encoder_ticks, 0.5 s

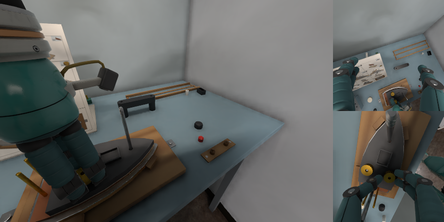R joints 120 16 -102 103 -77 57 61, 305 98 69, -1 0 -100, -73 -69 0, 25, tips 0 -22 145, 12 21 147, -12 20 146. L joints 116 69 -68 99 -88 89 -32, 539 182 403, 50 -6 -86, -1 -100 6, 126, tips 0 75 145, 12 -74 147, -12 -74 147. Torso joints 472. Base. Head -8 32. Camera 197 -13 226, 84 -12 -53, -14 -99 0
3414,2235,884,3220,1173,2700,2738,25,0,-22,145,12,21,147,-12,20,146,3365,2831,1278,3171,1047,3056,1681,126,0,75,145,12,-74,147,-12,-74,147,472,0,0,2048,1957,2411

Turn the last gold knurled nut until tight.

3426,2237,875,3227,1176,2685,2756,16,0,-17,145,12,16,147,-12,17,146,3368,2832,1279,3171,1047,3057,1681,126,0,75,145,12,-74,147,-12,-74,147,472,0,0,2048,1956,2410
